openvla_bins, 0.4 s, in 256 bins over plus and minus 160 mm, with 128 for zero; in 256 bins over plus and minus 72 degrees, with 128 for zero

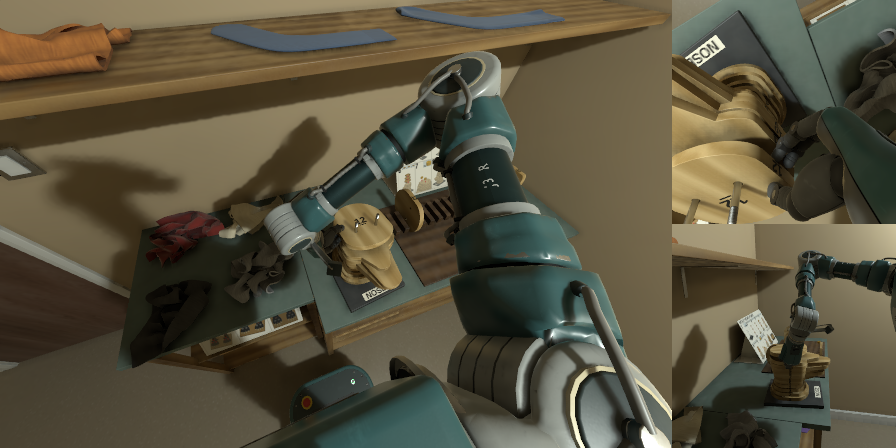R 6 26 597, 60 -33 73, -39 68 63, 20, tips 13 29 124, 24 64 125, 6 66 125, -10 43 56, -22 41 51. Base. Head -20 53. Camera 719, 0 -60 -80

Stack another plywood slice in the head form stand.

125 131 129 121 123 132 53 130 128 128 128 128 129 128 127 128 128 125 132 128 127 131 128 128 128 128 128
